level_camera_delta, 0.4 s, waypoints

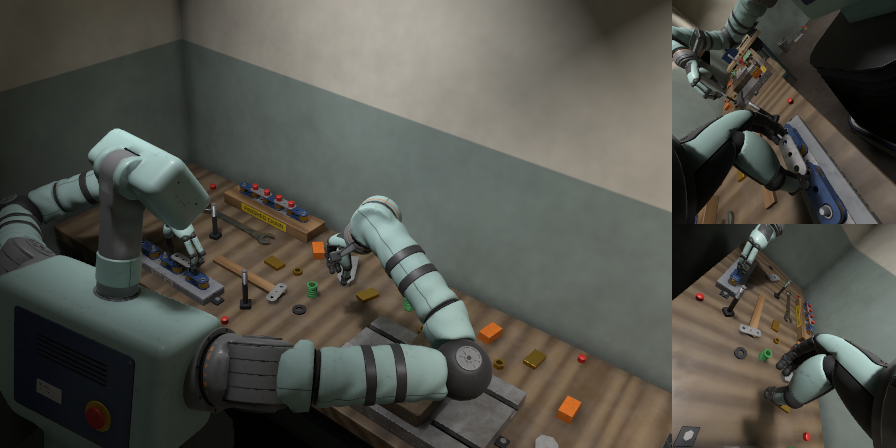R 41 815 1071, 0 100 0, -45 0 89, 26, tips 13 20 104, 17 59 105, 4 58 105. L -286 878 1190, 1 100 0, -80 1 59, 57, tips 13 -4 104, 18 -74 105, 3 -73 105. Base. Camera 942, 2 55 84, 100 -4 0

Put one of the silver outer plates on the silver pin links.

R501500500500500500499t500500500i501500500m500500500 L499505500500500501486t501491500i500507500m500502499 B500500500
